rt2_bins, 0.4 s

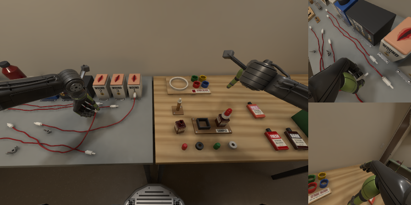R 538 -367 224, 46 -9 -88, 56 -74 36, 96, tips 15 -12 123, 21 106 124, 4 106 125, -13 107 122, -28 104 102. L 488 294 62, 6 -46 -89, -13 -89 45, 8, tips 16 -37 123, 20 -61 126, 3 -60 126, -13 -54 122, -28 -55 109. Base. Head 0 50. Camera 100 0 576, 64 0 -77, 0 -100 0

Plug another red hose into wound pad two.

0 128 128 128 128 128 128 0 128 128 128 128 128 128 128 128 128 128 128 128 128 128 128 139 129 126 128 128 130 255 128 128 128 128 128 128 128 128 128 128 128 128 128 128 128 128 128 128 128 128
